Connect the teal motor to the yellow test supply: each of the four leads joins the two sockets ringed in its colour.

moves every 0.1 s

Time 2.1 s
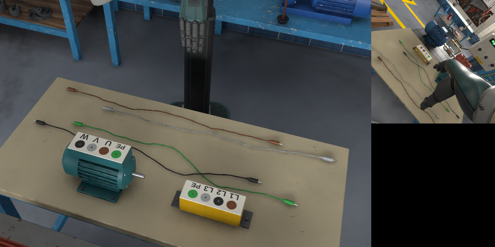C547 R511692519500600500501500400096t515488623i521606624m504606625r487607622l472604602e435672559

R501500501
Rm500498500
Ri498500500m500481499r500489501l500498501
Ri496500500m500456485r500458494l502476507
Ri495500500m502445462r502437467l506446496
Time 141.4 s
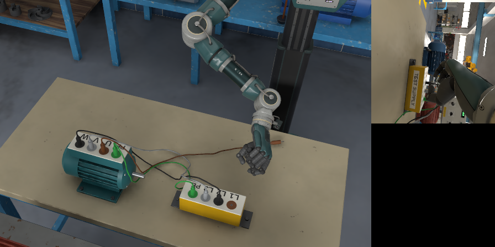C547 R547757443433561458544488411014t517527606i517567608m506543574r490540566l479539559e513698536

R519496527508504483500
R519497527508504482500
R518498526508504482500
R519501527508503482500e491497509
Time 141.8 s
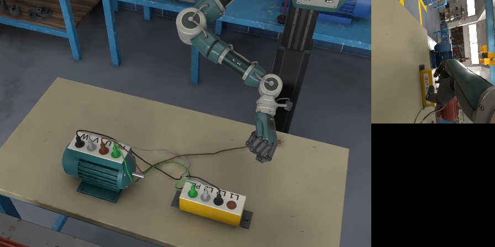C547 R556757455450581469536488408014t517527606i517567608m506543574r490540566l479539559e509697540

R519503527508503482500e492498509
R518507527508504482500e493502511
R518510527508504482500e494505513
R518512526507504483500e494505514
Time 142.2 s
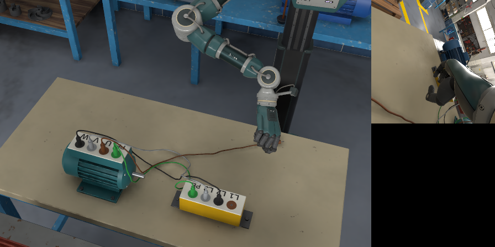C547 R564761467472594481528490405014t517527606i517567608m506543574r490540566l479539559e505698545

R519512526507503483500
R519513527508503482500
R518513527508504482500
R517514527508504482500
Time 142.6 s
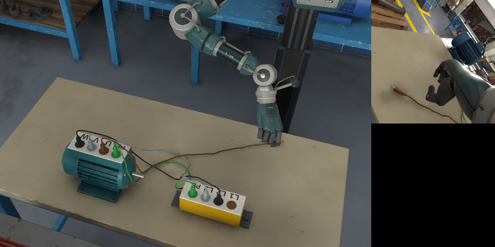C547 R572766478497600493520494402014t517527606i517567608m506543574r490540566l479539559e503701551

R518514526507503482500
R516516524507503484500
R514517520506503487500
R510517514504502491500e499505507
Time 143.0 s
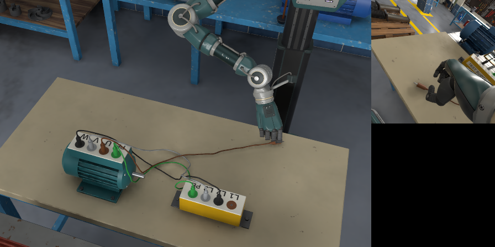C547 R579773488518598502515499401014t517527606i517567608m506543574r490540566l479539559e502704558

R507517510502501494500
R504513505
R502509503
R501503500500500500500
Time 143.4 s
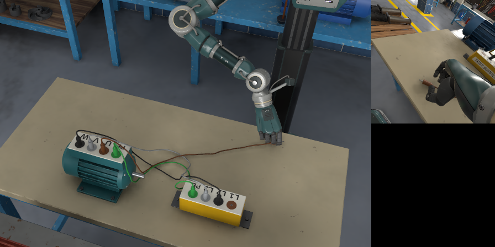C547 R581778490522597503515500401014t517526606i517567608m506543574r490540566l479539559e503706559

hold
hold
R501500501
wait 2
R501503501
R502507501
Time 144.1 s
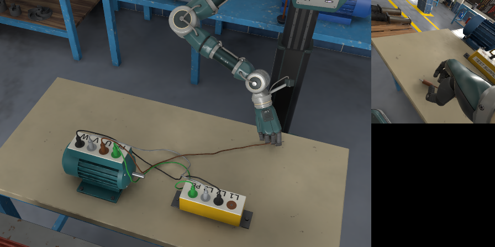C547 R580779489522597503515500401014t517527606i517567608m506543574r490540566l479539559e503707559

R502512500500499500500
R501515500
R501516500
R501515501
